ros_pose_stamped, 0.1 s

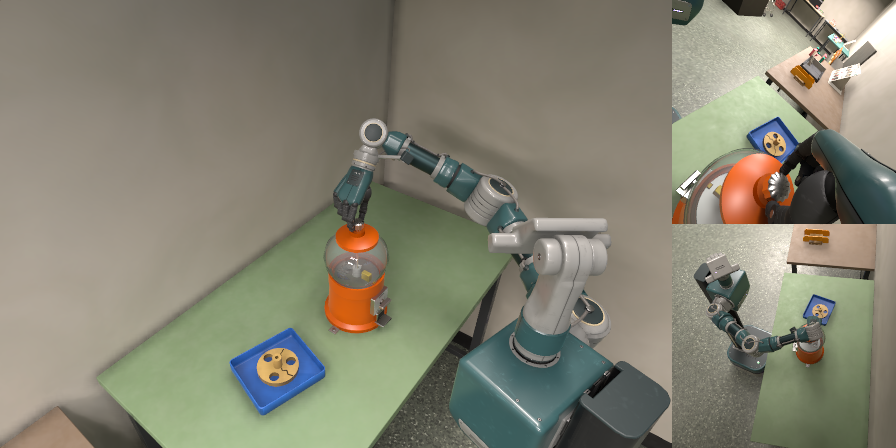R 588 -43 1173, 0 -1 -100, -38 93 -1, 19, tips 15 23 124, 15 71 125, 7 44 74, -10 40 66, -21 39 60. Base. Camera -162 555 1910, 64 -46 -61, -59 -81 -1
pose: {position: {x: 0.5885, y: -0.0432, z: 1.1725}, orientation: {x: -0.193, y: 0.981, z: -0.003, w: 0.001}}
gripper: {position: 0.0192}
thumb: {thumb_x: 0.0151, thumb_y: 0.0228, thumb_z: 0.1242}
index: {index_x: 0.0153, index_y: 0.0705, index_z: 0.1255}
middle: {middle_x: 0.0066, middle_y: 0.0436, middle_z: 0.0737}
ring: {ring_x: -0.0098, ring_y: 0.0401, ring_z: 0.0658}
little: {little_x: -0.0214, little_y: 0.0392, little_z: 0.0595}
base: {forward: 0.0000, left: 0.0000, turn_left: 0.000}

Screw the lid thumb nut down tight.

pose: {position: {x: 0.5874, y: -0.0433, z: 1.1733}, orientation: {x: -0.245, y: 0.970, z: -0.006, w: -0.002}}
gripper: {position: 0.0028}
thumb: {thumb_x: 0.0161, thumb_y: 0.0308, thumb_z: 0.1222}
index: {index_x: 0.0163, index_y: 0.0635, index_z: 0.1235}
middle: {middle_x: 0.0066, middle_y: 0.0436, middle_z: 0.0718}
ring: {ring_x: -0.0098, ring_y: 0.0401, ring_z: 0.0638}
little: {little_x: -0.0214, little_y: 0.0392, little_z: 0.0575}
base: {forward: 0.0002, left: 0.0001, turn_left: 0.000}
